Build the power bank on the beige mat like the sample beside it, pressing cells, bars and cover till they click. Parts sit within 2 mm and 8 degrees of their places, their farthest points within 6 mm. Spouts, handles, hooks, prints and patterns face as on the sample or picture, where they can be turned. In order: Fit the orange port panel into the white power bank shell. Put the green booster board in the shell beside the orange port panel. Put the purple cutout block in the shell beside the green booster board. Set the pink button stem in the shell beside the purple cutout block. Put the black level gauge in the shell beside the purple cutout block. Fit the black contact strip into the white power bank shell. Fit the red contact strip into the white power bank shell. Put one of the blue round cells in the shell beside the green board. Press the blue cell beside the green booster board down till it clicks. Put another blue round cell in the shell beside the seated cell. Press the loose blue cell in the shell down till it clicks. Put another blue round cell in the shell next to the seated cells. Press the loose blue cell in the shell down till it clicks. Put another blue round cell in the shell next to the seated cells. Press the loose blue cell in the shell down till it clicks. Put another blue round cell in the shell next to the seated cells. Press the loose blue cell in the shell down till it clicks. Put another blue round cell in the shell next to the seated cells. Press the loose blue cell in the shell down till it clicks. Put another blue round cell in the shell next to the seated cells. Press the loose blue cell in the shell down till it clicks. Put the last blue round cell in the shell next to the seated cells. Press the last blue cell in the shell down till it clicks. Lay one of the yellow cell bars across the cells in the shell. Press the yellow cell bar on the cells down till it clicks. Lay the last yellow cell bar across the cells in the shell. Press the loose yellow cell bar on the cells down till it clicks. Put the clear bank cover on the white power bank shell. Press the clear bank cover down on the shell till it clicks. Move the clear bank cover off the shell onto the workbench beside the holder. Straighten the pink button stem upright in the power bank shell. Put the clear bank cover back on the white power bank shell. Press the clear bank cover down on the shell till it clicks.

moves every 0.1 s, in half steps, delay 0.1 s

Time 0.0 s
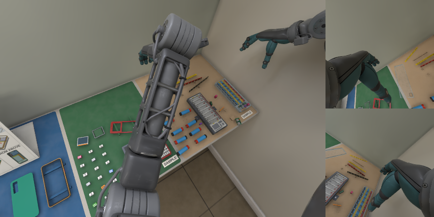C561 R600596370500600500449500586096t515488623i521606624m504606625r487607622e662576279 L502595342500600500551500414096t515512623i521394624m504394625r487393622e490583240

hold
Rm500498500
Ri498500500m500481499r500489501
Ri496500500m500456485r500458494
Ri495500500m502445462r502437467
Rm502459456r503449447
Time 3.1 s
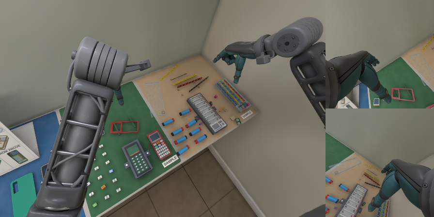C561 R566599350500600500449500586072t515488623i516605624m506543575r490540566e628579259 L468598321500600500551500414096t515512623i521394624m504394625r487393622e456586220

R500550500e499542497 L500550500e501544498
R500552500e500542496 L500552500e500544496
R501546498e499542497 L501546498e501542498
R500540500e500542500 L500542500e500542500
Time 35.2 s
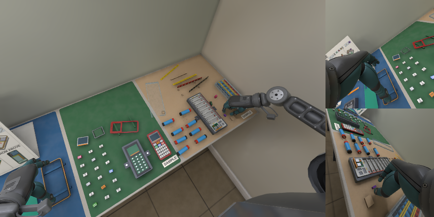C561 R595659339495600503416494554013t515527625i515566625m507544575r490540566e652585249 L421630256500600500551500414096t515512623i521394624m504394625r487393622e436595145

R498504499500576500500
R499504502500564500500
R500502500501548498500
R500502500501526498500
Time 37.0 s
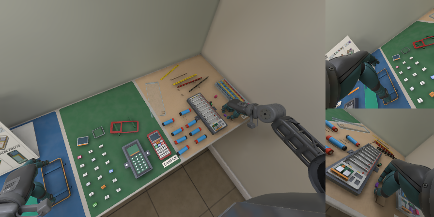C561 R596665339497600504447495585012t514527625i515565625m507544575r490540566e638597234 L421630256500600500551500414096t515512623i521394624m504394625r487393622e436594145

Ri501496500
Rt501507499i501495500
Rt501507499
Ri500496500
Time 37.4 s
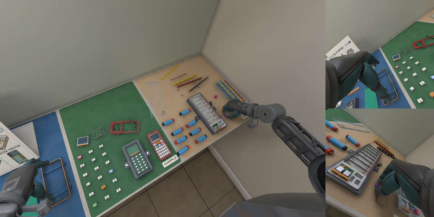C561 R596665339497600504447495585004t515534625i516561626m507544575r490540566e638597234 L421630256500600500551500414096t515512623i521394624m504394625r487393622e436594145

Rt500503499i500497499m500500499r500500499
Rt500502499m500500498r500500498
Ri500498499m500500497
Rr500500498
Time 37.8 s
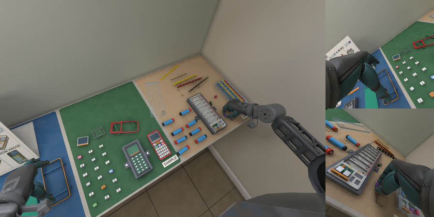C561 R596665339497600505447495585003t515534625i516560625m507544573r490540565e638597234 L421630256500600500551500414096t515512623i521394624m504394625r487393622e436594145

hold
hold
R500492500
R499480497
R493456489496502505500
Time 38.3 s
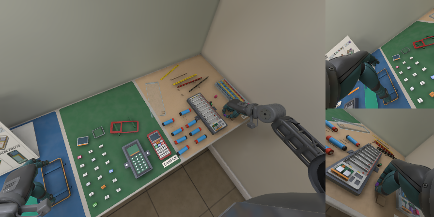C561 R596664339497600505447495585003t515534624i515560625m507544572r490540563e639597233 L421630256500600500551500414096t515512623i521394624m504394625r487393622e436594145

R485440473492506510500
R470452450491506514500
R459478431491506514500e479488441
R462500437493504512500e475492446
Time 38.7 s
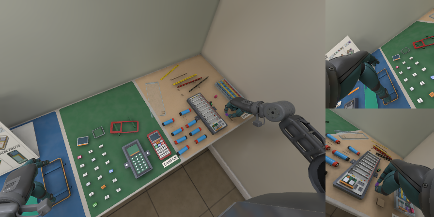C561 R590654329489599499451495587003t515534624i515560625m507544572r490540563e637593225 L421630256500600500551500414096t515512623i521394624m504394625r487393622e436594145

R472508455494504511500
R487508478
hold
hold
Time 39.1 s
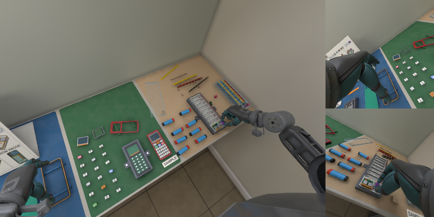C561 R585655322484599497453495588003t515534624i515560625m507544572r490540563e635593220 L421630256500600500551500414096t515512623i521394624m504394625r487393622e436594145

R500500500
hold
R501502498503500499500
R501506498
R501514498503500499500
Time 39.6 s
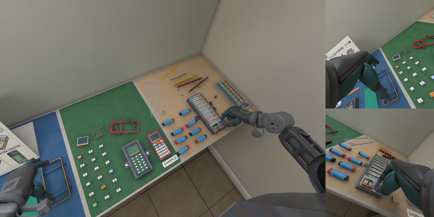C561 R586656322485599498453495588003t515534624i515560625m507544572r490540563e634593219 L421630256500600500551500414096t515512623i521394624m504394625r487393622e436594145

R500518500
R500516500
R500510500
R500508500
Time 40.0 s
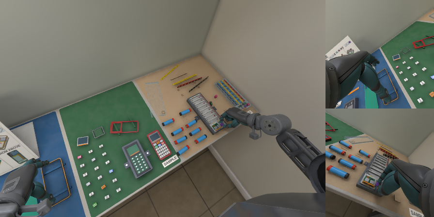C561 R586659322485599498453494588003t515534624i515560625m507544572r490540563e634593219 L421630256500600500551500414096t515512623i521394624m504394625r487393622e436594145

R500506500
hold
R500502500
hold
hold
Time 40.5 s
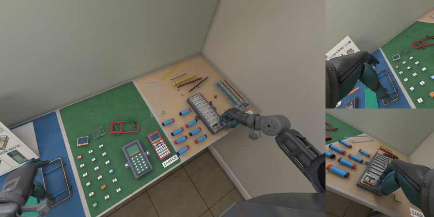C561 R586660322485599498453494588003t515534624i515560625m507544572r490540563e634593219 L421630256500600500551500414096t515512623i521394624m504394625r487393622e436594145

Rt500501500i500499500
Rt499500500i500499500
Rt500498500i500502500
Rt500497500i500502500
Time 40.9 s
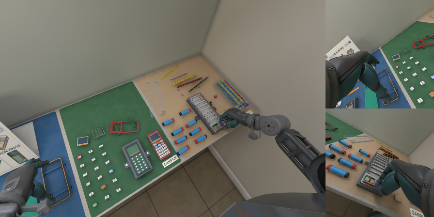C561 R586660322485599498453494588004t515534624i515561626m507544572r490540563e634593219 L421630256500600500551500414096t515512623i521394624m504394625r487393622e436594145

hold
hold
hold
R500500500
R500494500t500497501
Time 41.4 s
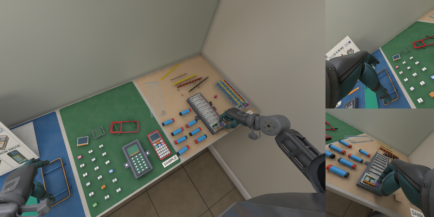C561 R586660322485599498453494588006t515533624i515562626m507544572r490540563e634593219 L421630256500600500551500414096t515512623i521394624m504394625r487393622e436594145

R500482500
R500480500t500499500m500500501r500500501
R500488500m500500502r500500502
hold
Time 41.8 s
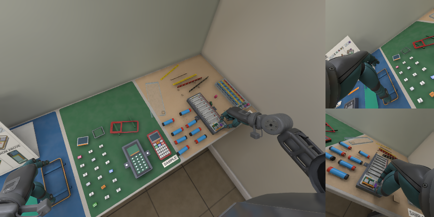C561 R586657322485599498453494588008t515530625i515563626m507544573r490540564e634593219 L421630256500600500551500414096t515512623i521394624m504394625r487393622e436594145

hold
Rr500500501
R500498522501502498500t500498500i499502500
R502494558502504494500m499500501
R500492596505506493500i500502500
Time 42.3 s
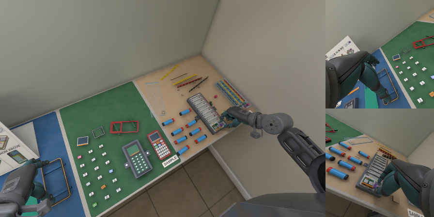C561 R586656325486599499453495588009t515530624i515564626m507544574r490540566e634596223 L421630256500600500551500414096t515512623i521394624m504394625r487393622e436594145

R502494620505508491500
R502498631506508489500
R502500633506508489500
R502506616505506491500
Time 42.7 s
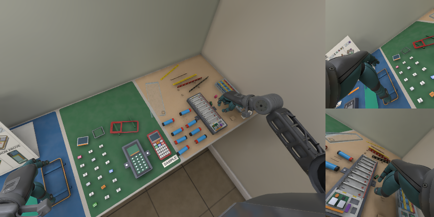C561 R587655351493600503458494590011t515529624i515565626m506544575r490540566e632607246 L421630256500600500551500414096t515512623i521394624m504394625r487393622e436594145

R503516589503506493500
R502518552502504494500
R499510521
hold
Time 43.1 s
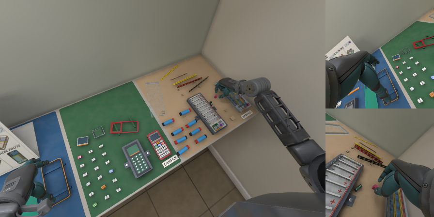C561 R587658368497600505461494592011t515529624i515565626m506544575r490540566e629610258 L421630256500600500551500414096t515512623i521394624m504394625r487393622e436594145

hold
hold
R501512498501502498500
R501522498501504498500
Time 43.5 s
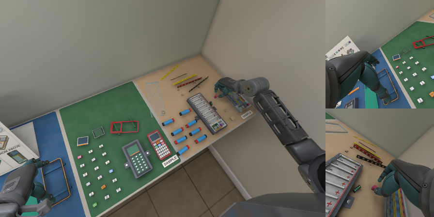C561 R587658368498600505461494592011t515529624i515565626m506544575r490540566e629610258 L421630256500600500551500414096t515512623i521394624m504394625r487393622e436594145

R499526497
R498522499
hold
R502504501
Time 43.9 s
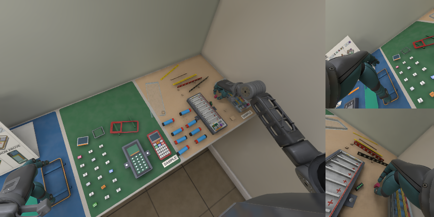C561 R587663367498600505462494592011t515529624i515565626m506544575r490540566e627611257 L421630256500600500551500414096t515512623i521394624m504394625r487393622e436594145

hold
hold
Rt500506500i500494500
hold
Ri500493500
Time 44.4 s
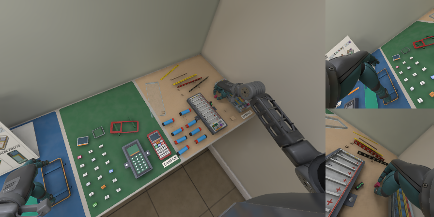C561 R587663367498600505462494592007t515531625i515562626m506544574r490540566e627611257 L421630256500600500551500414096t515512623i521394624m504394625r487393622e436594145

Rt500505500i501493500
Rt500505500i501493500
Rt501503499i501496498
R500500500t501504498i501494497m501500497r500500498
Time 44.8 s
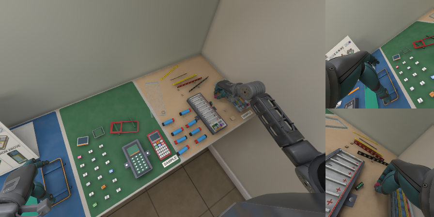C561 R587663368498600505462494592001t515535625i516557627m506544574r490540566e627611257 L421630256500600500551500414096t515512623i521394624m504394625r487393622e436594145

Ri501495497r500500497
Rm500500497
Ri500496499m500500497r500500497
hold
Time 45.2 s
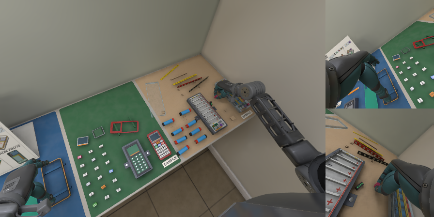C561 R587663367498600505462494592001t515534624i516556625m506544571r490540563e627611257 L421630256500600500551500414096t515512623i521394624m504394625r487393622e436594145

R500498500
R500490500
R499480497
R498458482500498496500
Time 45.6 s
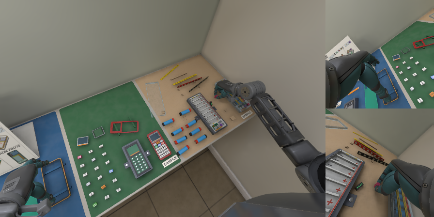C561 R587662367498600505462494592001t515534624i516557626m506544569r490540561e628611257 L421630256500600500551500414096t515512623i521394624m504394625r487393622e436594145

R498440461496496492500
R498450431495494490500
R499472406496494488500
R498490390494494487500
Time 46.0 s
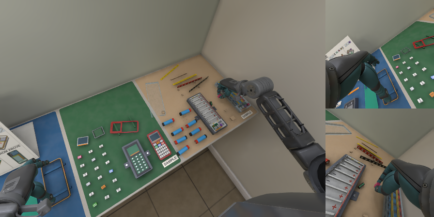C561 R587651354505600504459499591001t515534624i516557626m506544569r490540561e632607247 L421630256500600500551500414096t515512623i521394624m504394625r487393622e436594145

R499496389494492487500
R499500395496492488500
R498502401496494488500
R497514422497496490500
